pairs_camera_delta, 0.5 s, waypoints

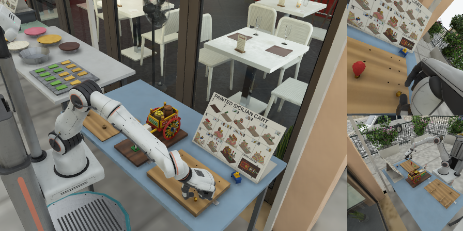R 99 344 1242, -4 81 59, 93 -18 31, 12, tips 25 43 155, 25 91 156, 9 61 105, -14 57 94, -30 56 84. Base. Camera 1048, 3 -81 -59

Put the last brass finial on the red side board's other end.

position x=-1 y=+28 z=+21 rotation rx=-0.3 ry=+0.3 rz=-0.5 grip=-1 thumb thumb_x=+0 thumb_y=-1 thumb_z=+0 index index_x=+0 index_y=-1 index_z=+0 middle middle_x=+0 middle_y=+0 middle_z=+0 ring ring_x=+0 ring_y=+0 ring_z=-1 little little_x=+0 little_y=+0 little_z=+0
